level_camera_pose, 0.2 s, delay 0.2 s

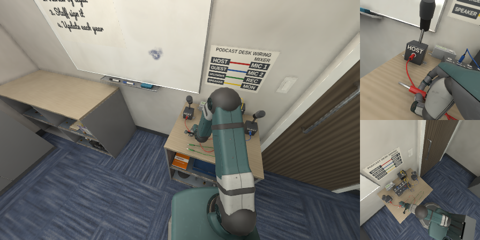R 80 762 564, -38 90 22, 37 -7 93, 1, tips 17 35 106, 18 57 108, 6 45 63. Base. Camera 790, 0 74 68, 100 0 0
R520691391462590522537493593001t500500500i500500500m500500500 B500500500

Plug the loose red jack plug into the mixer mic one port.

R527685399480595524519480596000t501506498i502493497m500500499
